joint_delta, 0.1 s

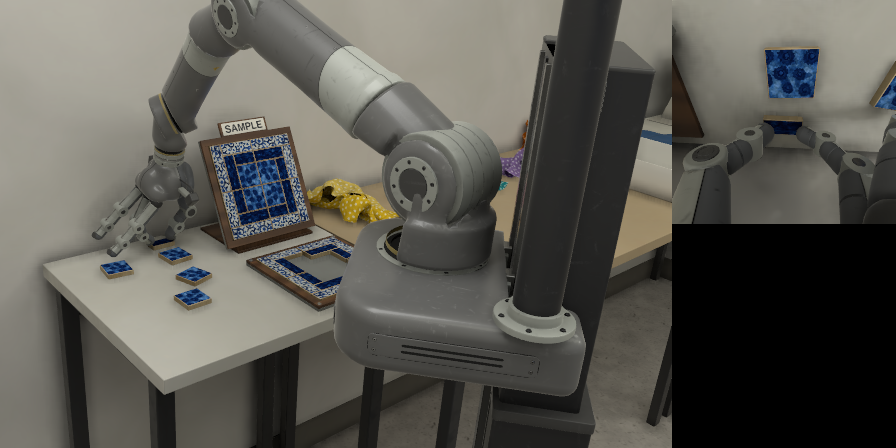R joints 31 60 -14 74 10 41 -113, 626 -458 831, 17 -14 -97, 63 78 0, 26, tips 0 -24 176, 30 121 160, 0 25 178, -30 124 158. Torso joints 793. Base. Camera 53 917 1482, 14 -91 -39, -98 -17 6

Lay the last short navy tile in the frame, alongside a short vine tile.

R499490499505496506500485t500501499i500499501m500497499r500495504 B500500500
